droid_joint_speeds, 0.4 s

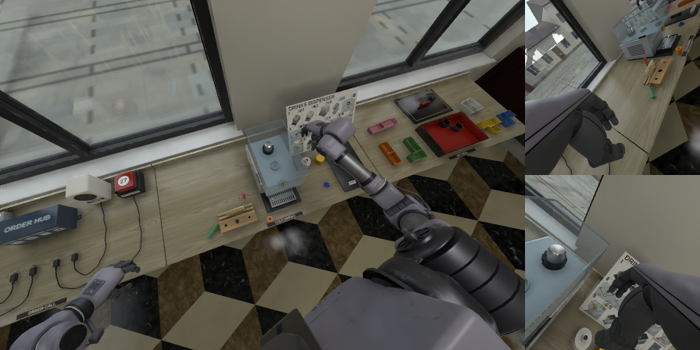R joints -6 41 110 23 -67 29, 464 -467 265, 0 -1 -100, 97 -24 0, 66, tips 14 6 124, 24 87 125, 5 87 126, -11 40 66, -27 38 59. L joints -19 59 117 71 -53 -28, 389 389 249, 0 0 -100, -71 71 0, 31, tips 15 -24 124, 22 -69 126, 5 -69 125, -13 -70 122, -33 -70 110. Torso joints 613. Base. Camera 208 -33 942, 32 -22 -92, -57 -82 0

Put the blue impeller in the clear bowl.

[-0.65, 0.52, -0.26, 1.15, 1.08, -1.34, 0.31, 0.000, 0.000, 0.000, 0.000, 0.000, 0.000, 0.000, 0.000, 0.000, 0.000, 0.000, 0.000, 0.000, 0.000, 0.000, 0.00, 0.00, 0.00, 0.00, 0.00, 0.00, 0.69, 0.000, 0.000, 0.000, 0.000, 0.000, 0.000, 0.000, 0.000, 0.000, 0.000, 0.000, 0.000, 0.000, 0.000, 0.000, 0.000, 0.000, 0.000, 0.000]
